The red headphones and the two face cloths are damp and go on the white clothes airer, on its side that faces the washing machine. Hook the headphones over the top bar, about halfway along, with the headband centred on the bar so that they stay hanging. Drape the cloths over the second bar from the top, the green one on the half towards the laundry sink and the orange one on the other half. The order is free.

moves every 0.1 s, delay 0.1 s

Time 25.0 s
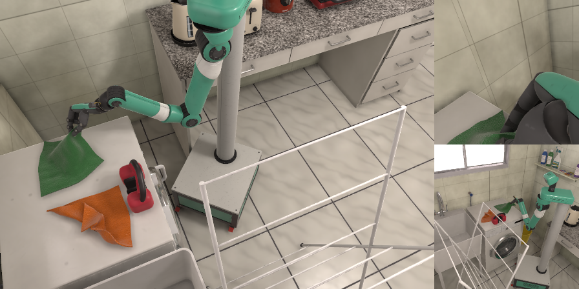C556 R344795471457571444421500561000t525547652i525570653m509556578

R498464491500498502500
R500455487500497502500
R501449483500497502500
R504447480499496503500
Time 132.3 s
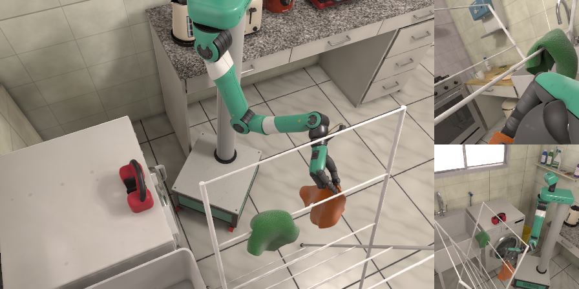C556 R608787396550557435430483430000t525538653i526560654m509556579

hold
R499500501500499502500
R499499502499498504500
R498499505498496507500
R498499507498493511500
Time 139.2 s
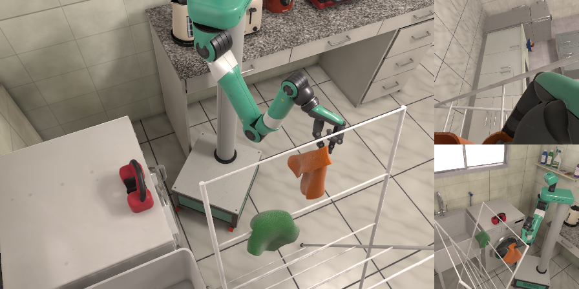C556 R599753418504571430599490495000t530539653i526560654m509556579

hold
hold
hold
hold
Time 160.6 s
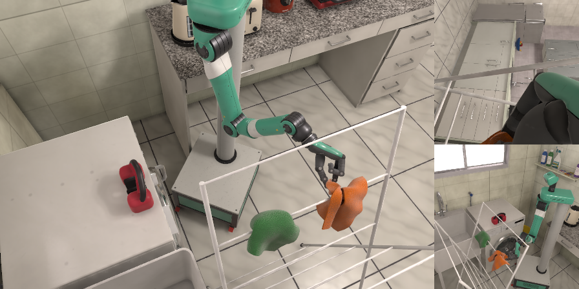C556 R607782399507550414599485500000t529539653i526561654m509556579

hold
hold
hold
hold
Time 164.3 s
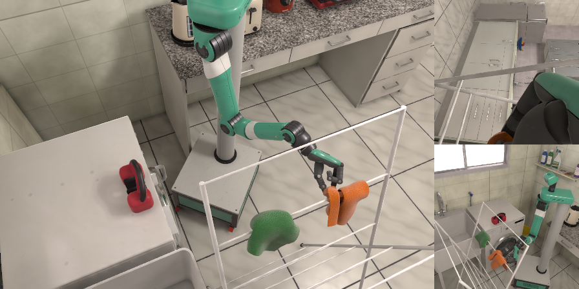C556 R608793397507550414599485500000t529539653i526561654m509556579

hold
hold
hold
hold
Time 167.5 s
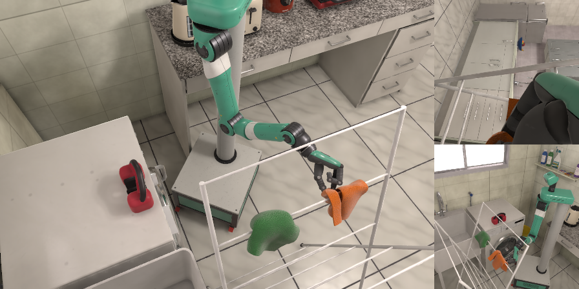C556 R608794396507550414599485500000t529539653i526561654m509556579

hold
hold
Rt496533488i506470484
Rt495523492i504482491m500499503
Rt493505498i499507500m500500507
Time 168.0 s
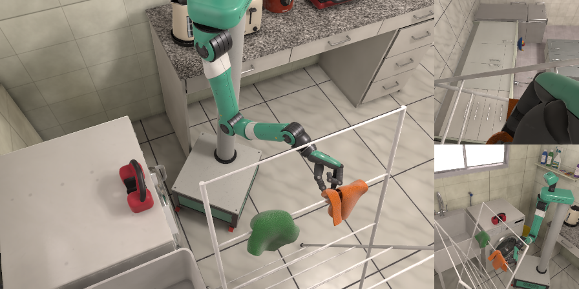C556 R608794396507550414599485500000t529539653i526561654m509555580

Rt492491500i497523501m500499512
Rt492488500i497525501m500499510
Rt495487501i497521500m500500506
Rt499495500i499508499
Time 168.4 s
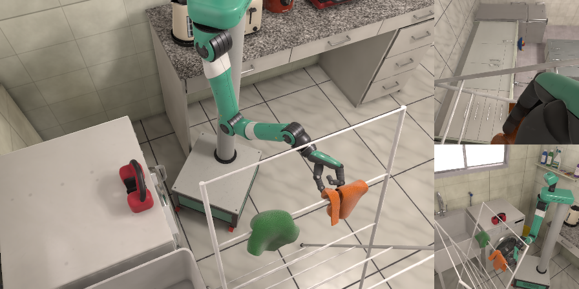C556 R608794396507550414599485500021t521529653i522587655m509554592

Ri500500499m500500501
Rt501500500i500499500
R499499504t500494500i499505500
R499498510t500492500i499508500
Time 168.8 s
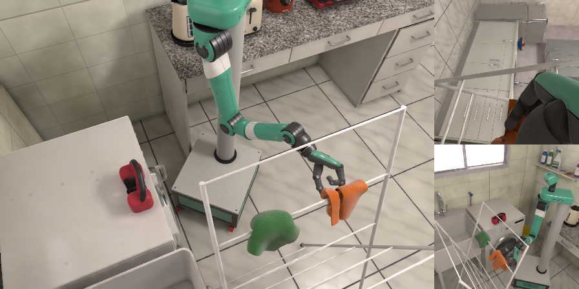C556 R608794397507550414599485500025t521527653i522590654m509554593

R498498516
R497498519
R496496521
R496496522t500498500i500502500
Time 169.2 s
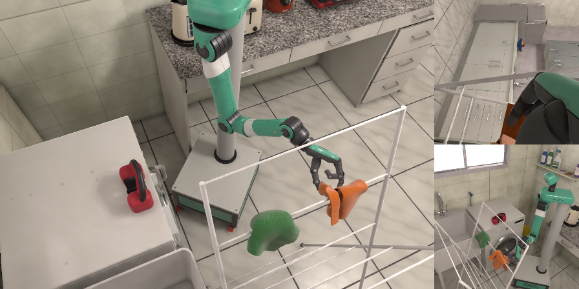C556 R607792405508550414599485500034t521520653i521596654m509554593

R493494524t500492500i500507500
R491490528t500498500i500502500
R489487528500499500500t500494500i500505500
R489486525t500491500i500509500
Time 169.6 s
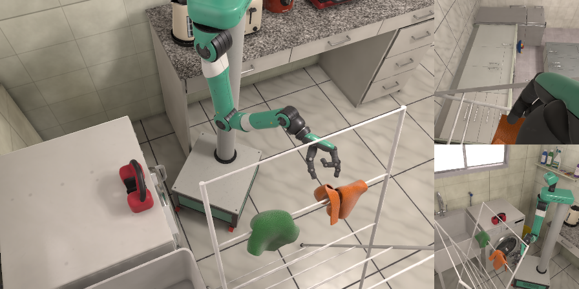C556 R603788417508550414599485501041t521515653i521601654m509554593

R491490518500500500500t500490500i500510500
R495493511i500506500
hold
hold
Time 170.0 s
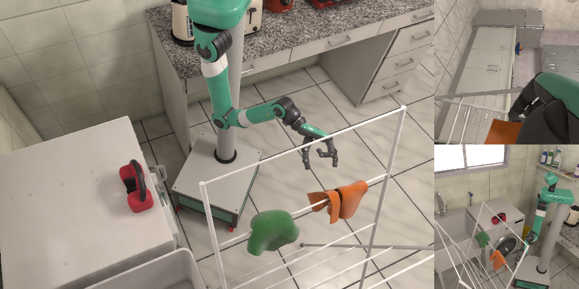C556 R601785422508550414599484501056t521506653i521610654m509554593

R500500500
hold
hold
hold
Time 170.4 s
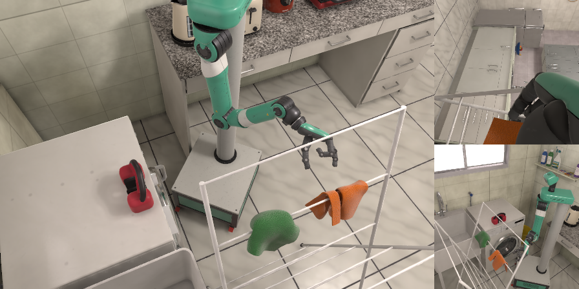C556 R601785422508550414599484501056t521506653i521610654m509554593

hold
hold
hold
hold
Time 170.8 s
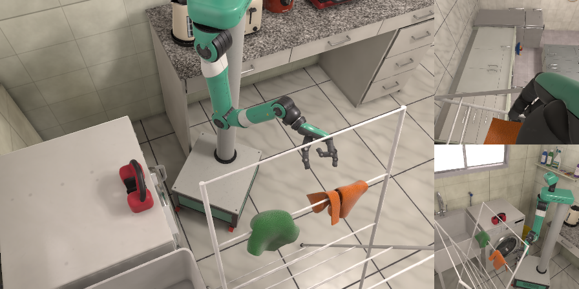C556 R601785422508550414599485500056t521506653i521610654m509554593

hold
hold
hold
hold
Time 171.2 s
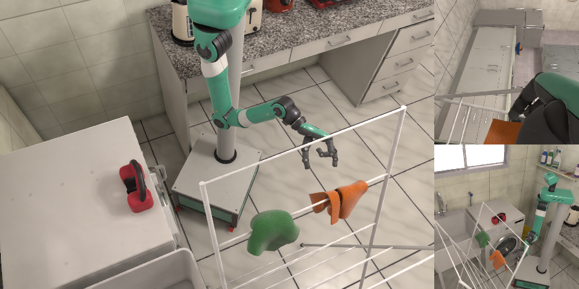C556 R601785422508550414599485501056t521506653i521610654m509554593

hold
hold
hold
hold
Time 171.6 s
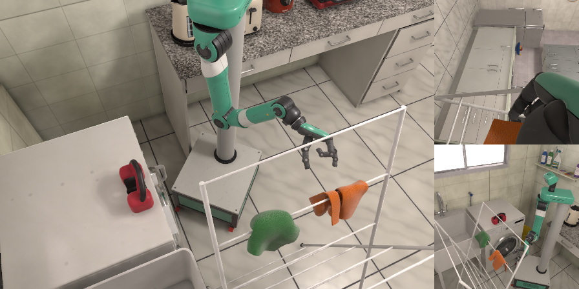C556 R601785422508550414599485501056t521506653i521610654m509554593

hold
hold
hold
hold
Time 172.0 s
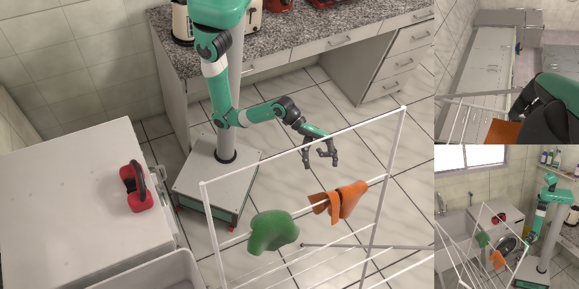C556 R601785422508550414599485501056t521506653i521610654m509554593

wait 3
Rt500497500i502504500m499500506
Rt500491501i506511501m498505527
Rt500485500i508512501m498533552
Rt501485499i510514499m501562552
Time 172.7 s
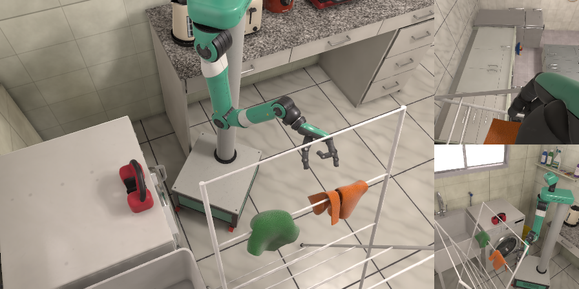C556 R601785422508550414599485500075t521496654i527621655m507561625

Rt501490498i503509498m502568529
Ri504505499m501538507
Rm501519499
hold
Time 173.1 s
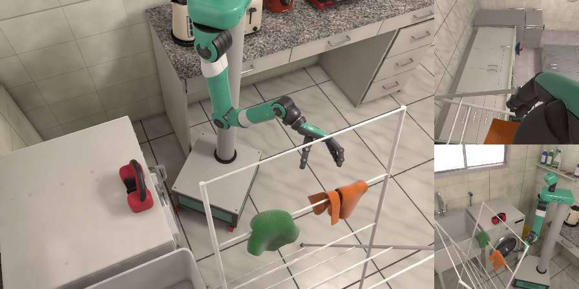C556 R601785422508550414599485501119t522486652i533629654m509626655

R499500500t499503501i500495501m500496500
R495499499500502500500t499509501i500489501m500488500
R490499497499505499500t500514501i500487500m500488500
R481499495499509499500t500513501i500489500m500488500
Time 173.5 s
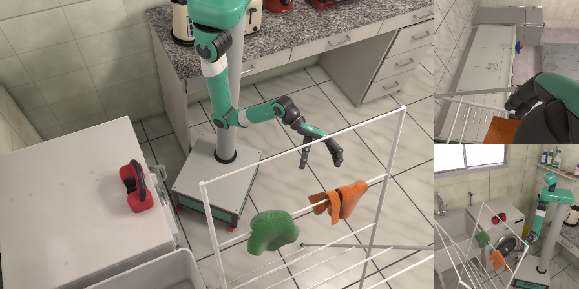C556 R598785422506549413599484497104t521493653i534618655m509618654

R473498493499513499500i500489500m500488500
R466497491499516499500i500488500m500488500
R462497491499518498500t500502498i500489500m500488500
R461497490498519498500t500507499i500489500m500488500
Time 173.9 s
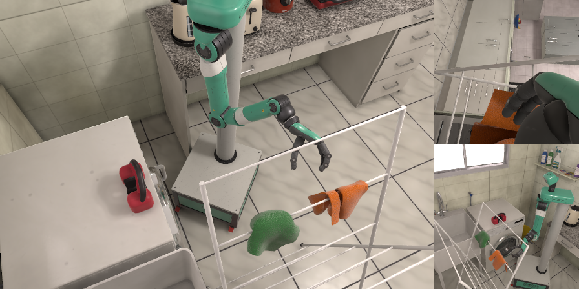C556 R583784418487549414595481475080t521503654i533603655m509603655

R461497490498519499500t500509500i500495500m500495500
R462497490498519499500t500511500i500495500m500495500
R462497490498519499500t500511500i500496500
R461497490498519499500t500510500
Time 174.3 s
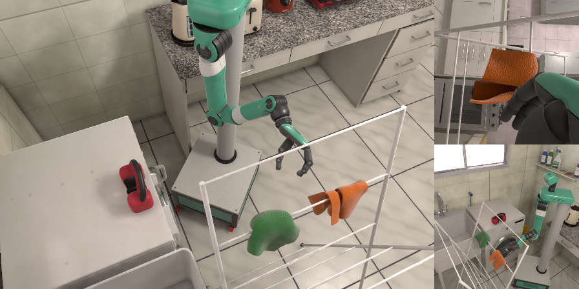C556 R565783414465547419584478451059t521516654i533596655m509595655

R460498490498519499500t500506499i500495499m500495499
R461498490498519499500t500501500i500499500m501500500
R462498490497519499500t500503500i500499500m500499500
R462498490497519499500t500501500i500502500m500502500
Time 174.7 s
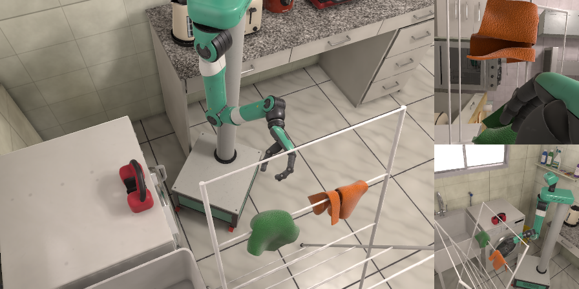C556 R547782411445546430567475430051t521521653i533593655m509593654

R461498491498519499500i500501500
R461498491498519498500
R461498491497519498500t500499500
R462499491497519499500
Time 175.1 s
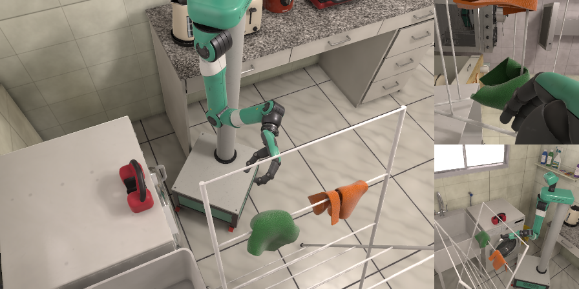C556 R529781408428545447544470415051t521522653i534594655m509594654

R462499491497519499500
R461498491497518499500
R461499491497518499500
R461499492497519499500
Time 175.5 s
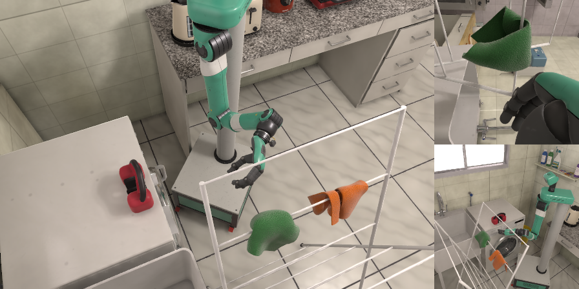C556 R511780405417545466519465408052t521522653i534594655m509594654

R461499492497519499500
R461498492497518499500
R461499492497518499500
R460499492497518499500
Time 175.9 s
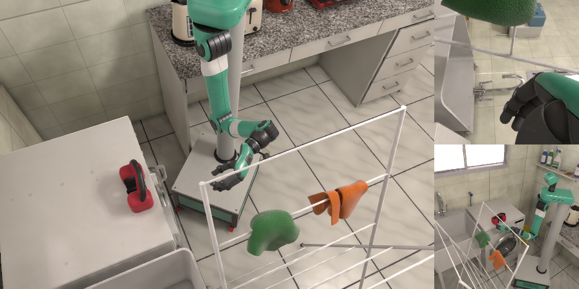C556 R494780403412546489492461408052t521522653i534594655m509594654

R460498492497518499500
R460498492497518499500
R460499493497518499500
R460499493497518499500
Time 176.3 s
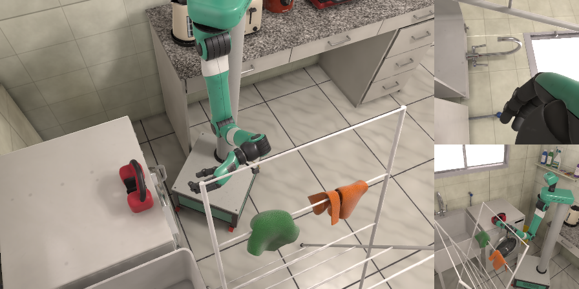C556 R476780401413547511466458416052t521522653i534594655m509594654

R459498493497518499500
R459498493497518499500
R459498493497518499500
R459498493497518499500
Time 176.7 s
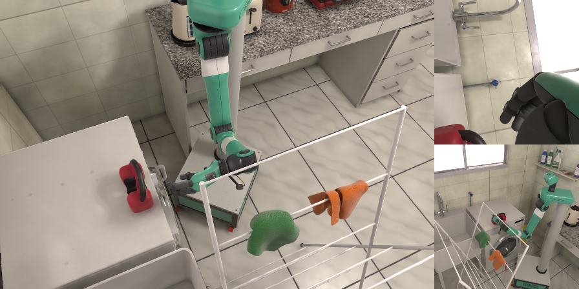C556 R458779399420550533444455431052t521522653i534594655m509594654

R459498493497518499500
R463499494497516499500
R469499496497513499500
R478499497498509500500
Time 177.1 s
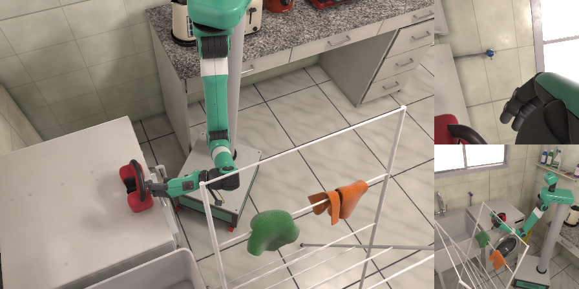C556 R443779398431553549428453449052t521522653i534594655m509594654

R487499498499505500500
R494499499
R499499500500500500500
R500500500
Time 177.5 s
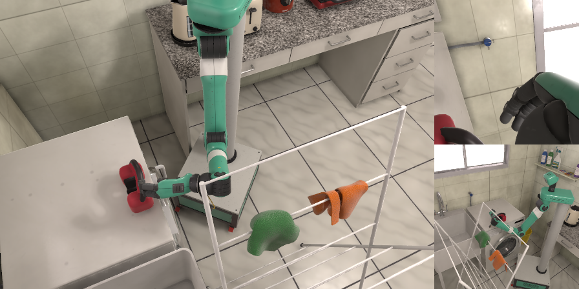C556 R439779398433553552426453453052t521522653i534594655m509594654

hold
R499501500
R497503503
R492507506
R486511510500501500500
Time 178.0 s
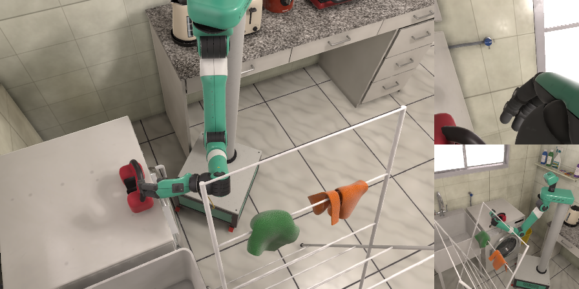C556 R438780399433553552426453452052t521522653i534594655m509594654

R482514513
R484514512
R487511510
R488509509
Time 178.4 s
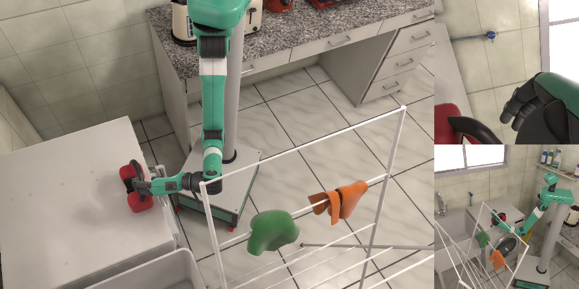C556 R431786404434553553425453453052t521522653i534594655m509594654

R488508508
R490508507
R493506506
hold
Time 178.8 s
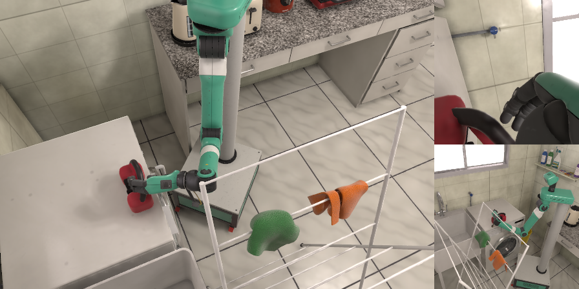C556 R427789408434553553425453453052t521522653i534594655m509594654

R499501501
Rt500501500
Rt500505500i500495500m500496500
hold
Rt500505500i500495500m500496500
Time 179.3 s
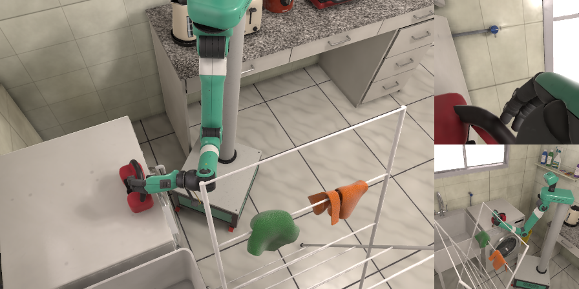C556 R426790408434553553425453453045t521525653i534590655m509591654

Rt500504500i500495500m500496500
Ri500495500m500496500
Rt500504500i500495500m500496500
Rt500504500i500495500m500496500
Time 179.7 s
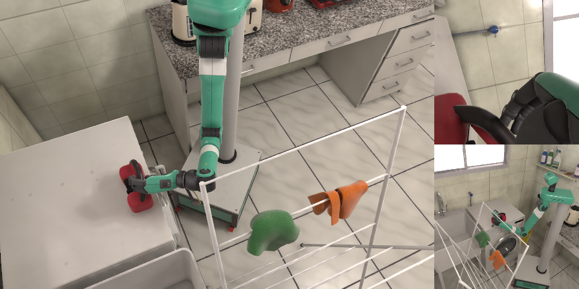C556 R426790408434553553425453453035t522529653i533584655m509586654

Rt500504500i500495500m500496500
Rt500504500i500495500m500496500
Rt500504500i500495500m500496500
Rt500504500i500495500m500496500
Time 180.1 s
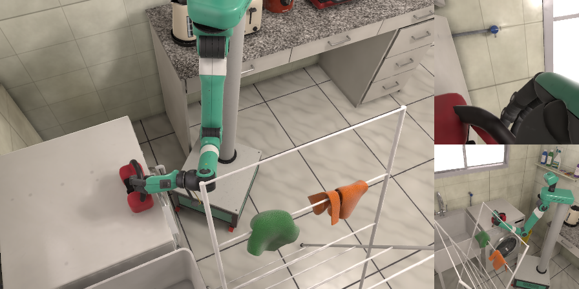C556 R426790408434553553425453453025t522534653i534578655m509581654

Rt500504500i500495500m500496500
Rt499500500i500499500m500496501
Rt500499500m500496501
Rt501509498i499495499m500498499
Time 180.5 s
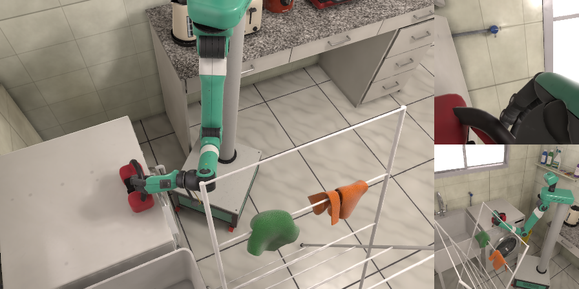C556 R426790408434553553425453453022t521534654i534576655m509577655

Rt502522494i498489497m500493496
Rt503533488i498484494m499488493
Rt503533488i498483494m499487494
Ri497483494m499486494
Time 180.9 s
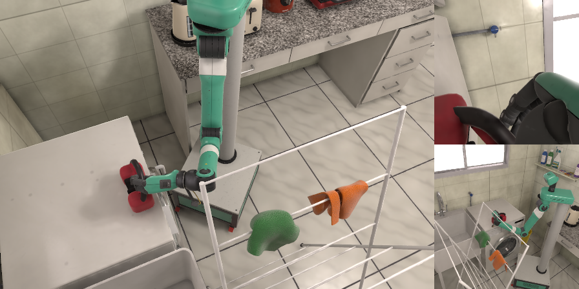C556 R426790408434553552425453453017t522538653i534574655m509577654

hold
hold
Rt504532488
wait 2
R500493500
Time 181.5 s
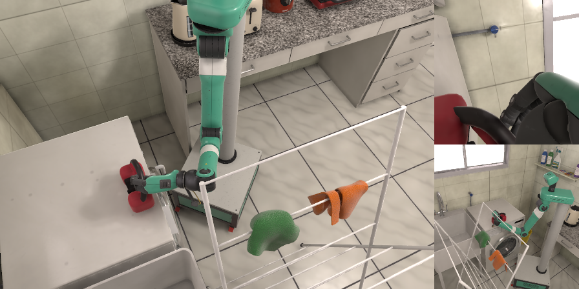C556 R426790408434553552425453453017t521538653i533575655m509577654

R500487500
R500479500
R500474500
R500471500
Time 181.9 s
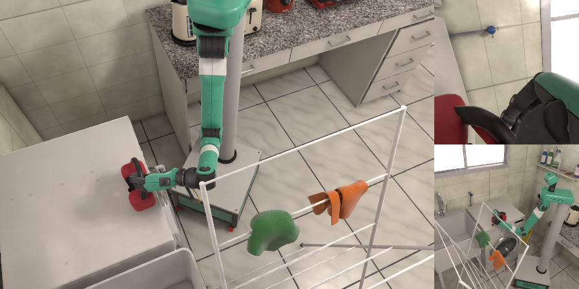C556 R426783408434553552425453453016t522539653i533574655m509577654

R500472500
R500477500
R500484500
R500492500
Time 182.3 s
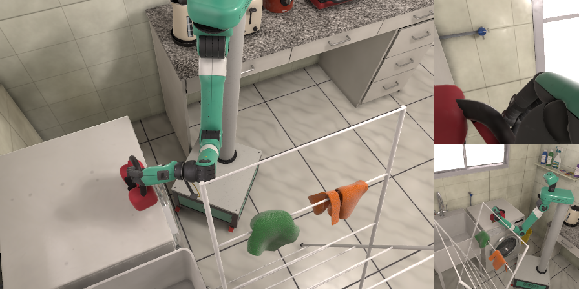C556 R426772408434554552425453453016t522539653i533573655m509577654

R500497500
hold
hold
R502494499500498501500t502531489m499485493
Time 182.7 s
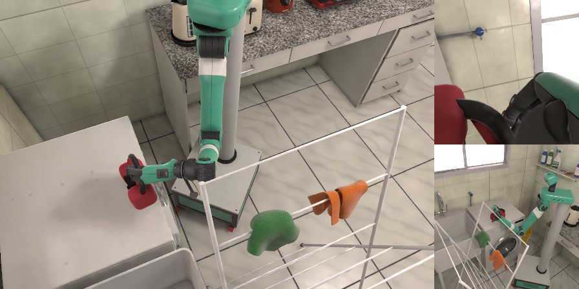C556 R426771408434553552425453453016t522539653i533573655m509577654

R506488497500496501500
R511477495499491501500
R516467493499487501500
R520460492500484502500
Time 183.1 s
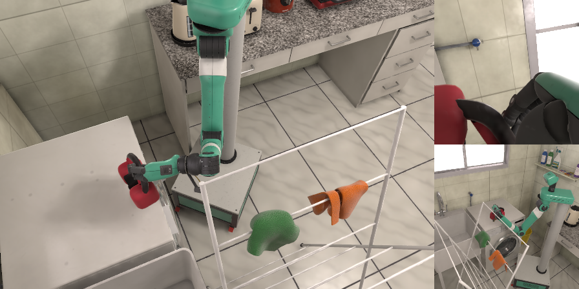C556 R431761405427553543432452444016t522539653i533573655m509577654

R521455491500483502500
R521453491499482502500
R522454491499482503500
R522454491499482503500
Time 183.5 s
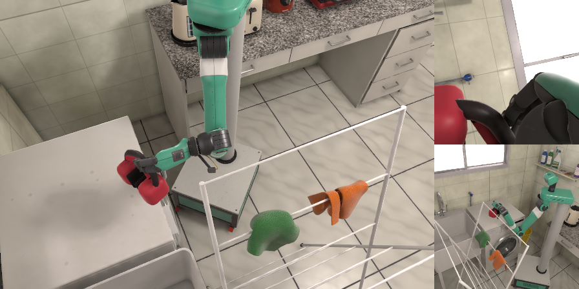C556 R440741400416550521452449429016t522539653i533573655m509577654

R521454491499482503500
R520454492499482503500
R521455492498482503500
R521455492498482503500
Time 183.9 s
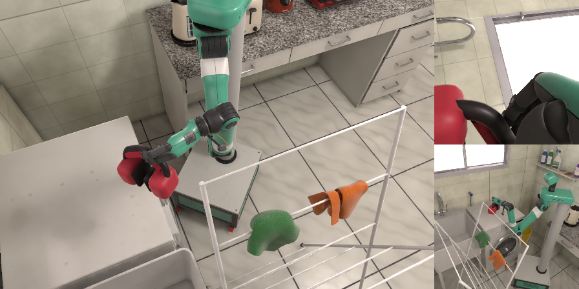C556 R449721395412547496475446419016t522539653i533573655m509577654

R521455493499482504500
R521456494499482504500
R521458494498482504500
R521460495498481503500
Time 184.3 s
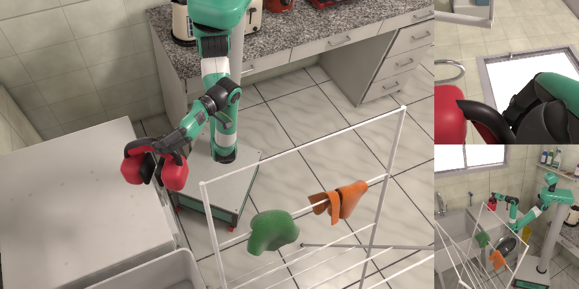C556 R459701391414541471501444417016t522539653i533573655m509577654

R521461496498481503500
R522463497498482504500
R523465497498482504500
R523466498498482504500
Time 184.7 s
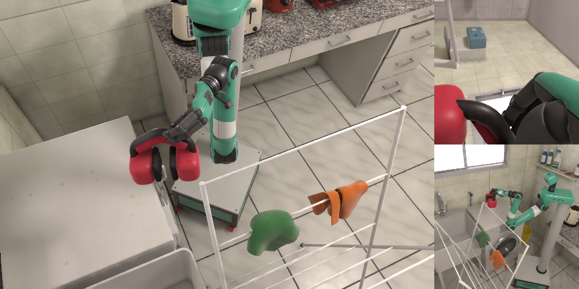C556 R469684388423535447527443423016t522539653i533573655m509577654

R523467500498482504500
R524469500498482504500
R524471501497482504500
R525473501497481504500
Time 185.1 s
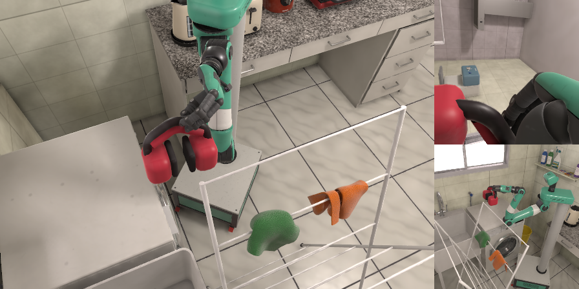C556 R481670388437527427551443435016t522539653i533573655m509577654

R527475502498481503500
R528477502499481503500
R529479502499481503500
R530482503499481503500
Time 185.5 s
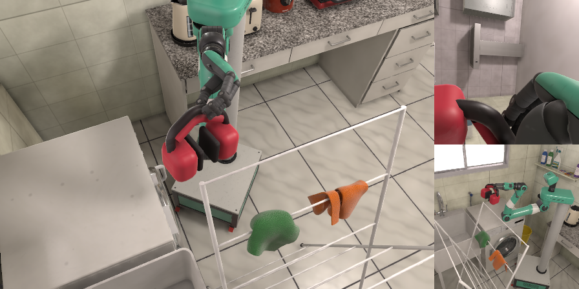C556 R494659388458522412570446453016t522539653i533573655m509577654

R532484503500481502500i499485494m498484492
R532487503501481502500
R533489504501481502500
R535491505501481503500
